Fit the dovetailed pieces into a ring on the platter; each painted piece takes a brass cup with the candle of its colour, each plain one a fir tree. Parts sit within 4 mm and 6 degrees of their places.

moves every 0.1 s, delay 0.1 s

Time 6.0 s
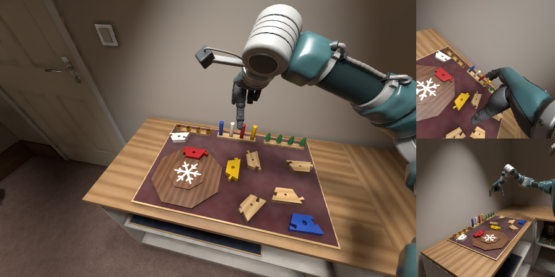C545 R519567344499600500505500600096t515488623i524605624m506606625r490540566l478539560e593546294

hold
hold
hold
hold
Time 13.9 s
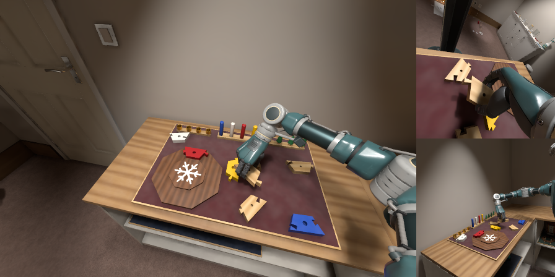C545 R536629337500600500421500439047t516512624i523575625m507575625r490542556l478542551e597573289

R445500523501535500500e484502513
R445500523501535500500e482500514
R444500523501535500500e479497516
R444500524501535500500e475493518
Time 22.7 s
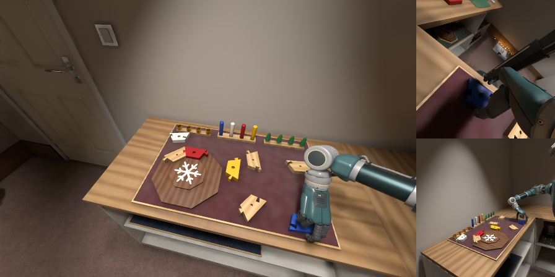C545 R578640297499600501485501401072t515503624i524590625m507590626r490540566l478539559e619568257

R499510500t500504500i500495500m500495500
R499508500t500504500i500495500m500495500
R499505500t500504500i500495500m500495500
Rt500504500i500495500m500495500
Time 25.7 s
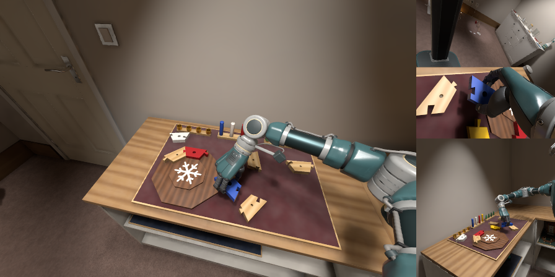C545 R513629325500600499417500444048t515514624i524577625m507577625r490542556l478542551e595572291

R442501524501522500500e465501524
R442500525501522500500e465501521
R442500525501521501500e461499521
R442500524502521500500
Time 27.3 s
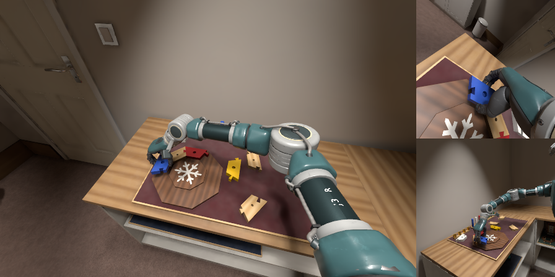C545 R451635351499600499402499521048t515514624i524577625m507577625r490542556l478542551e547571312

hold
hold
hold
hold
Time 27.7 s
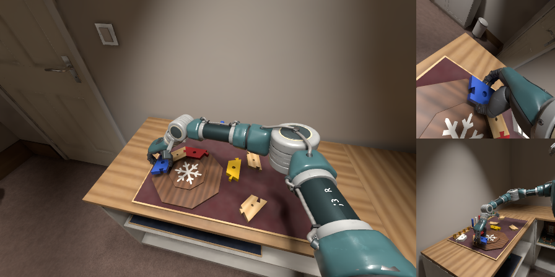C545 R451635351499600499402499521047t516514624i524577625m507577625r490543556l478542551e547571312

R501502499
R502504499
R502506499
R500505499
R499503500
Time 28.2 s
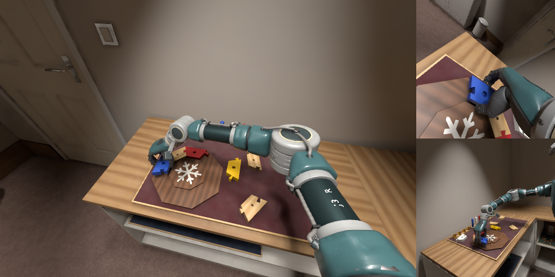C545 R452636351499600499402499521047t516514624i524577625m507577625r490543556l478542551e548572311

R498501500
R497500500
hold
R499500499
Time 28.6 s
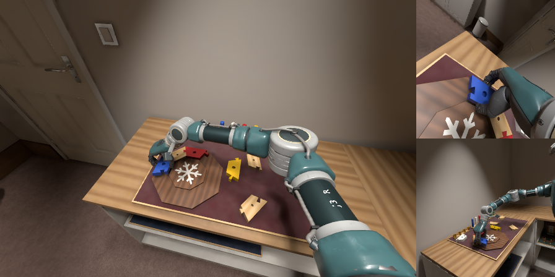C545 R451638352499600499402499521047t516514624i524577625m507577625r490543556l478542551e547573311

hold
R501500498
hold
hold
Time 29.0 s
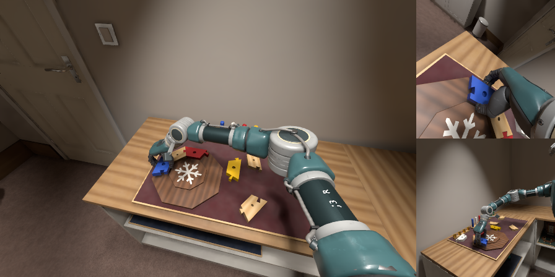C545 R451638352499600499402499521047t516514624i524577625m507577625r490543556l478542551e547573311

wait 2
R499501500
R499503500
R499504500
R499504500
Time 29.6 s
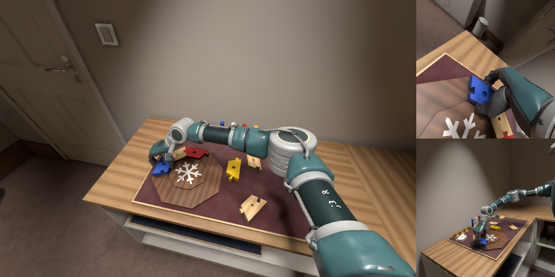C545 R451639352499600499402499521047t516514624i524577625m507577625r490543556l478542551e547574311

R500504499t502535491i497481496
R500505499
R500505499
R500504499
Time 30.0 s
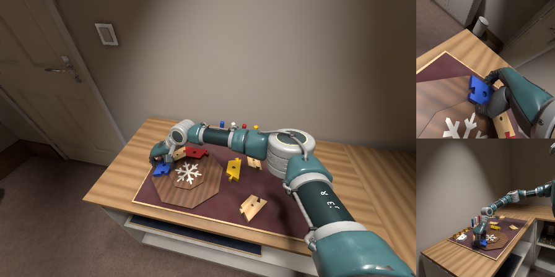C545 R451641352499600499402499521048t516514624i523577625m507577625r490543556l478542551e547575311

hold
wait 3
R499499499t501527495i499486498m499487497
Rt500509499i500495499m500496499
Rt500499500i500501500m500501500
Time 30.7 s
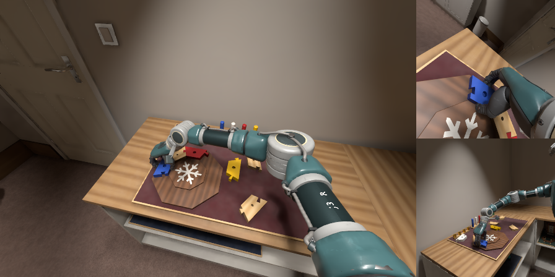C545 R451642352499600499402499521048t516514624i523577625m507577625r490543556l478542551e546576311

Rt500499500
Rt500499500i500502500m500502500
R500497499t500499500i500502500m500502500
R500491499t500495500i500506500m500506500r500499501l500499501
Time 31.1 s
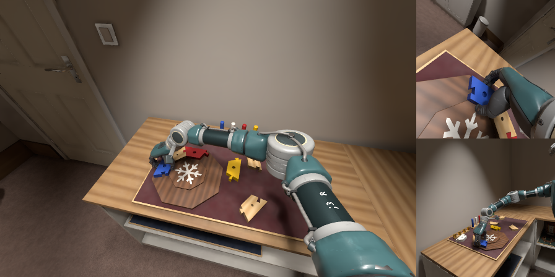C545 R451642352499600499402499521053t516511624i523579625m507579625r490543556l478542551e546576311

R502485498500498499500t500491500i500511500m500510500r500500503
R508480494500493499500t500491500i500511500m500511500r500499504l501498505
R516478491500486500500t499494500i500507500l501499504
R527484486500477500500t499498500r500497504e521500497
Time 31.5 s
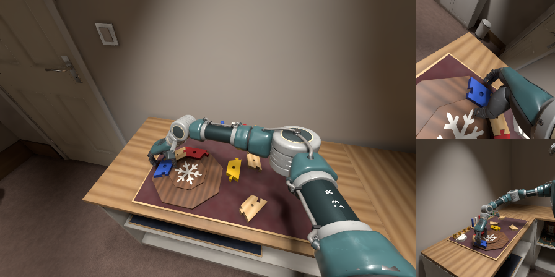C545 R454635351500600500401500515072t516503624i523590625m507590625r490542559l478540554e549573311

R536493482499469500500r500498504l500499505e524506494
R541498479499465500500t500501500e522509494
R543500478499464500500r500500502e520507494
R543500478499463500500r500500502
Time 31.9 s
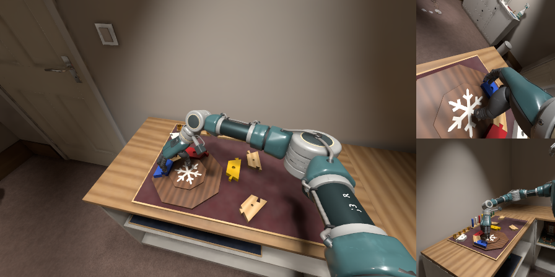C545 R469632344500600500404500471074t515502624i523591625m507591625r490540564l478539559e558574309

R543500479499463500500
R543500479500463499500r500500502
R544501478500463499500
R544500478499463499500e512495497
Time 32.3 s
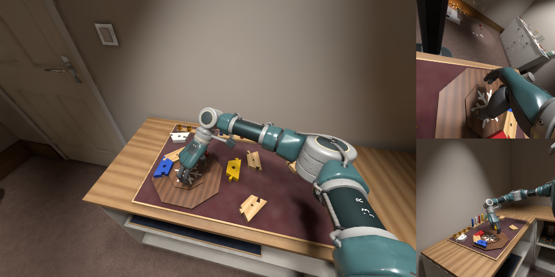C545 R487632335499600501433500426074t515502624i523591625m507591625r490540566l478539560e565576307

R543500478499463499500e511493498
R543500478499463499500e514493496
R543500478500463499500
R544500479500463499500
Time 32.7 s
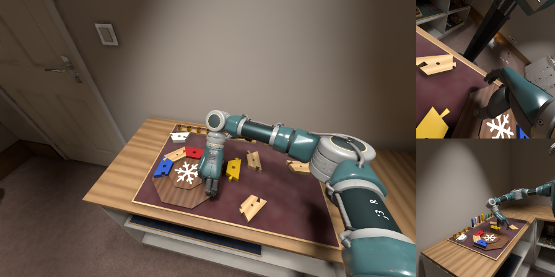C545 R506632326499600501480500402074t515502624i523591625m507592625r490540566l478539560e572574305

R543500479500463499500e519481494
R543500479500464499500e517468496
R541500480500465499500e517472494
R537504481499469499500e515477493
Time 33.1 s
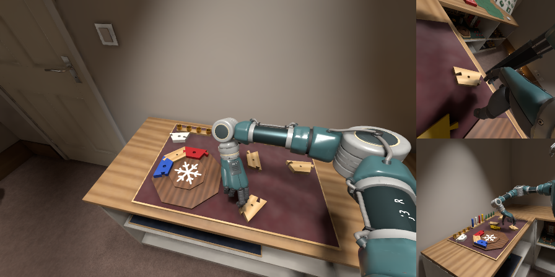C545 R524632318498600501532502405074t515502624i523591625m507592625r490540566l478539560e580566303

R531509484499474499500e513484493
R522512489500481499500
R513513492500488499500
R506510495500494499500
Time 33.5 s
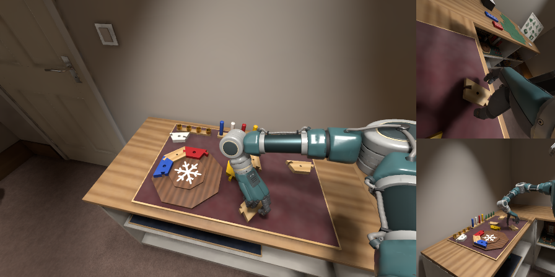C545 R536636313498600501562501422074t515502624i523591625m507592625r490540566l478539560e586559299

R502507498
hold
R499501499
hold
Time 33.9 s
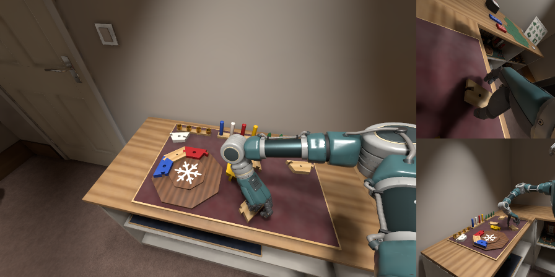C545 R537638312499600501565501424074t515502624i523591625m507592625r490540566l478539560e587561299

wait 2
R499505500500499500500t500505500i500495500m500495500
R499510500
R499513499t500505500i500495500m500495500
R499513499501500500500t500505500i500495500m500495500
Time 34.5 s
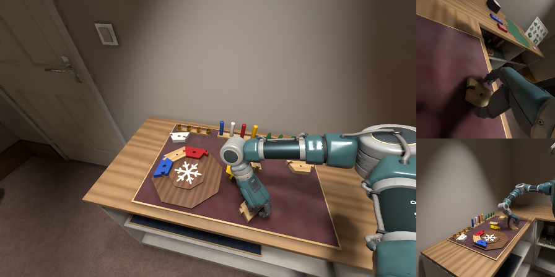C545 R537640312499600500565501424067t515505624i523588625m507588625r490540566l478539560e586562299

R499510499t500504500i500495500m500495500
R499505499t500504500i500495500m500495500
R499502499t500504500i500495500m500495500
R499501499t500504500i500495500m500495500
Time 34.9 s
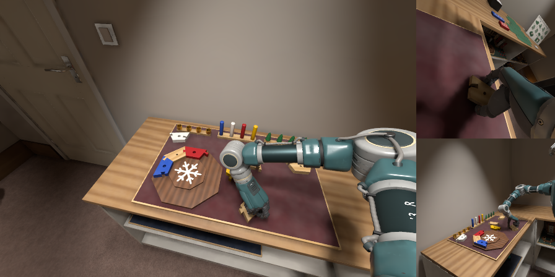C545 R537645312499600501565501424057t515510624i523582625m507582625r490540566l478539560e586564299

Rt500504500i500495500m500495500
Rt500499500i501500500m500499500
Rt500513499i500495500m500495499r500500498l501501499
Rt502527495i499489498m499489497r500500497l501501497
Rt503536491i498484497m499484495
Ri498483496r500500497
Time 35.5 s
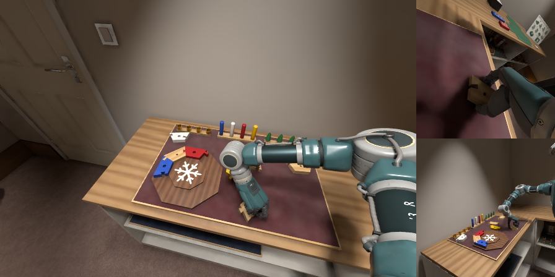C545 R537645312499600501565502424049t515514624i524578626m507578625r490540565l479539558e586565299

Rt503535491i499481497m500481495r500500497l500500498
Ri499481496l500500498
R499498499r500500497l500501498
R497493500500501500500m499482495r500500497l501501498
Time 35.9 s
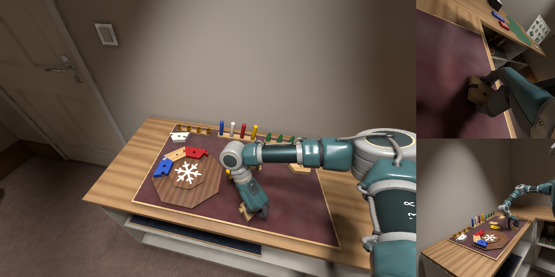C545 R537645312499600501565502424048t515515625i524578625m507578625r490540561l479540555e586565299

R494485501500503500500
R483474504500510500500r500501497l500501498
R470466506500517500500e486488509
R457468510500525500500e476490514
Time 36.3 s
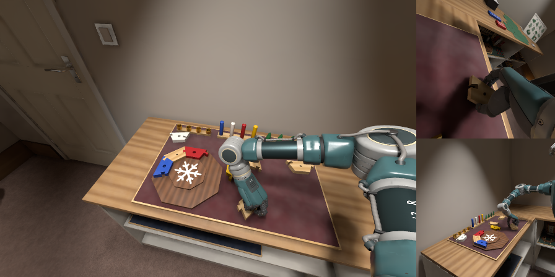C545 R534639313499600501560502420048t515515625i524577625m506577625r491540558l479541553e585562300

R447477513500531500500r499501499l500501498e472497515
R442488514500534500500e469505515
R441495514500535500500e469507513
R441498514500536500500r500502499e470508511
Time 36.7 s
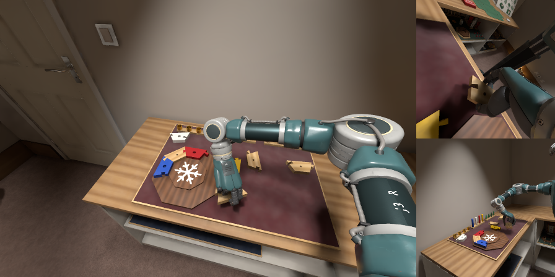C545 R514629318500600501523501403048t515515625i524577625m506577625r490541557l478542551e574560306

R441499514500536501500e472507509
R440501514501535501500e473509507
R440500514501535501500e474506506
R441501514501535500500e474505505
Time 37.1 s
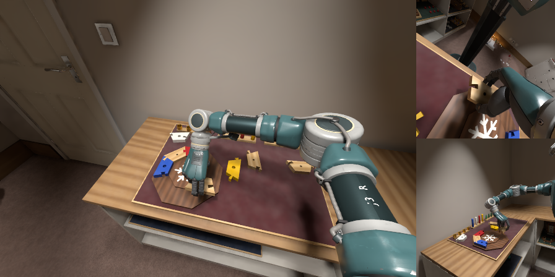C545 R489629324500600500472500404048t515515625i524577625m506577625r490543556l478542551e561564310

R443501514501535500500e475505504
R448503513501531501500e477504503
R456507511501527501500e480502502
R467512508501520500500
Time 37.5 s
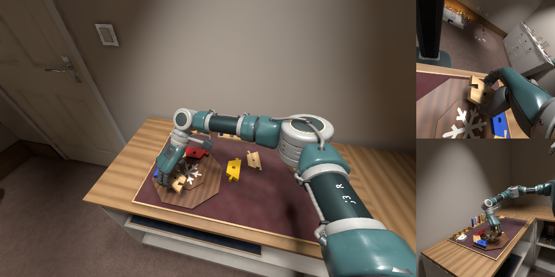C545 R466629330500600499430500429048t515515625i524577625m506577625r490543556l478542551e550565312

R478513505502514500500
R488512502502507501500
R495509500501503501500
R499505500
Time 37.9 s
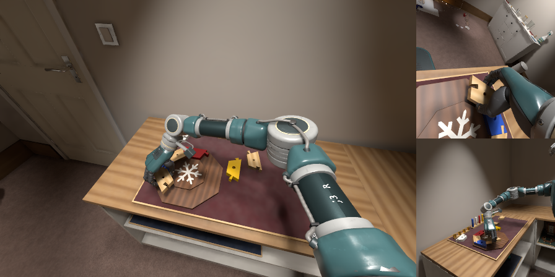C545 R455634333500600500416500446048t515515625i524577625m506577625r490543556l478542551e545567312

R500502500
hold
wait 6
R500500499
hold
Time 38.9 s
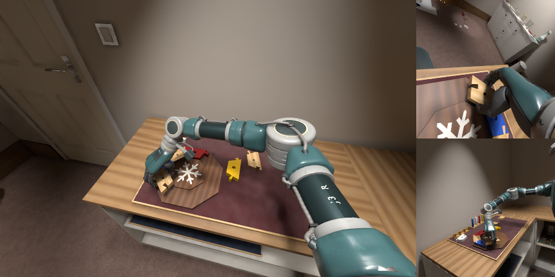C545 R455635333500600500416500446048t515515625i524577625m506577625r490543556l478542551e544568312

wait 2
R500502498
R501505498501500500500
R501506498
R500504499
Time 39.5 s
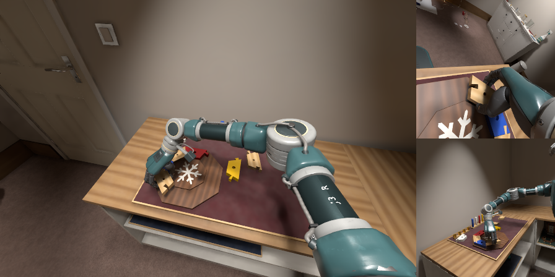C545 R456637333500600501416500446048t515515625i524577625m506577625r490543556l478542551e545569312

R498503498
hold
R497501498
hold
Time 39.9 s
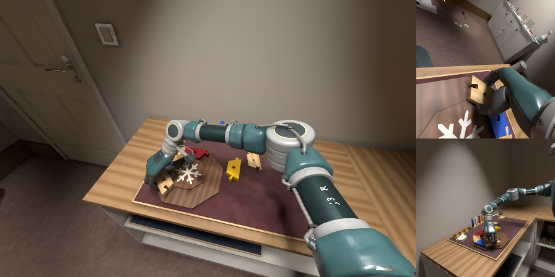C545 R455638332500600501416500446048t515515625i524577625m506577625r490543556l478542551e545570312

R499500499
hold
R501500499
hold
hold
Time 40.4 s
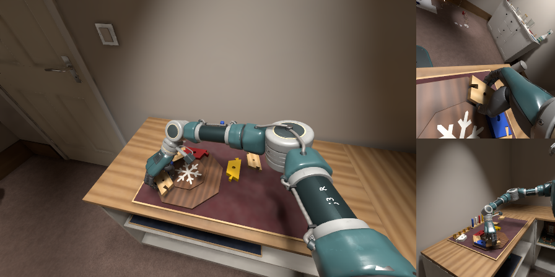C545 R455638332500600501416500446048t515515625i524577625m506577625r490543556l478542551e544570312

hold
R499500499
R499502499
R499504499
R499504499
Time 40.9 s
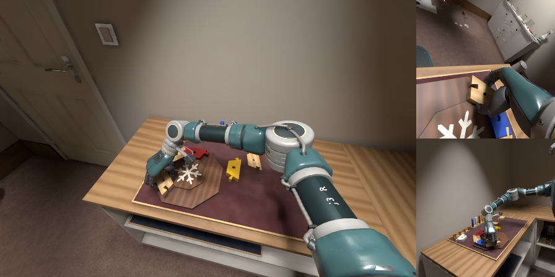C545 R455638332500600501416500446048t515515625i524577625m506577625r490543556l478542551e544570312

R500504499
R500504499
R500505500
R500505499
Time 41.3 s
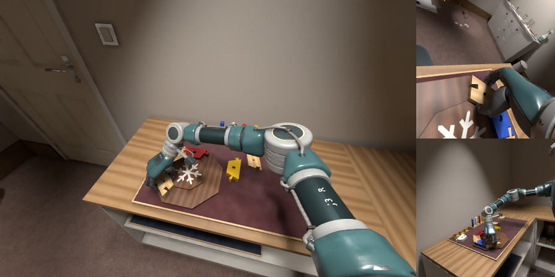C545 R455641332500600501416500446048t515515625i524577625m506577625r490543556l478542551e544571312

R500503499
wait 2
R499500499
hold
Rt501519497i499491499m500491498
Rt499500500i500500501m500500501
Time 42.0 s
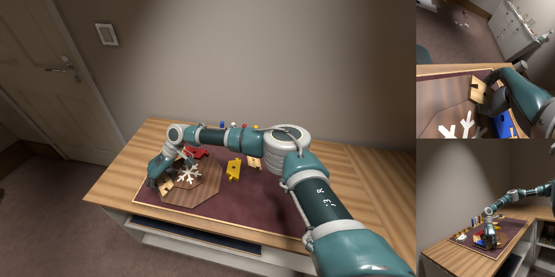C545 R455642332500600501416500446048t516514625i524577625m506577625r490543556l478542551e544572312

R500499499t500499500i500501500m500501500
Rt500498500i500501500m500501500
Rt500499500i500502499m500502499
Rt500498500i500503500m500503500
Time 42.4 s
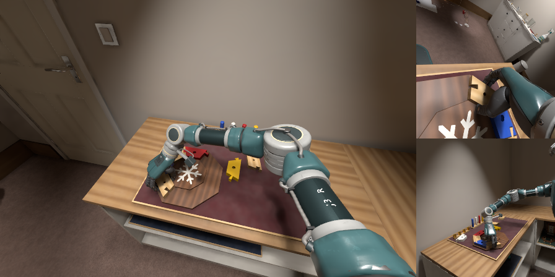C545 R455642332500600501416500446052t515512625i524579626m506579626r490543556l478542551e544572312

R499495499t500492500i500508500m500508500r500498504l500498503
R500489499t500489500i500512500m500512500r500499504l500499503e499491502
R507482501500501499500t500492500i500509500m500509500r500498507l501498506
R517478505501503499500l500499503
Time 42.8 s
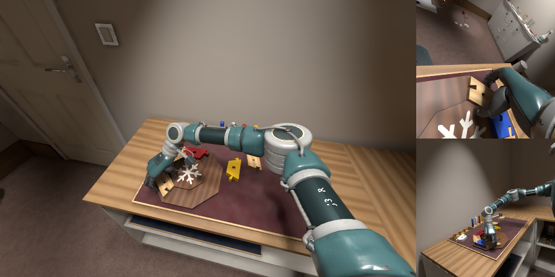C545 R455640332500600501416500446066t515505625i524587626m507587626r490542559l478541553e544571312

R531481509500506500500r500500504
R546488514500509500500r500500502l500500502
R556495517500511500500t500501500r500500502e547494491
R559498518500511500500e548494487
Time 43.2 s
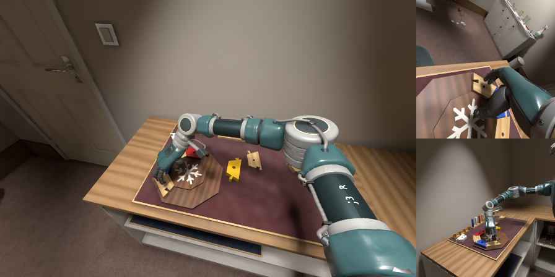C545 R465633336500600501413501452075t515502625i524592626m507591626r490541563l478540556e557566311

R560499518500512500500r500500502l500500502e545497485
R560500519500512500500r500499501e543500482
R559500519500511500500e537501482
R559500518499511500500l501499501e533500482
